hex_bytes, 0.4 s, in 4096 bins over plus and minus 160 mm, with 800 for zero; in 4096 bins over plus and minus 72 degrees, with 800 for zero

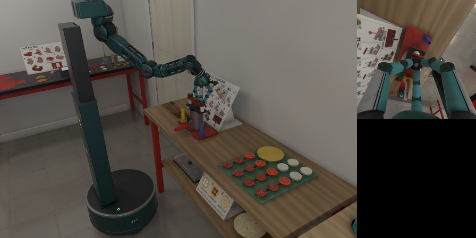R 105 675 1529, -1 100 0, -94 -1 -35, 22, tips 0 -19 152, 17 10 152, -16 9 152. Base. Camera 906, -2 46 89, 100 5 0

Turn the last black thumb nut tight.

7FF7FC7A38017FDA57D928007F48108008008007FF7FF810800800800
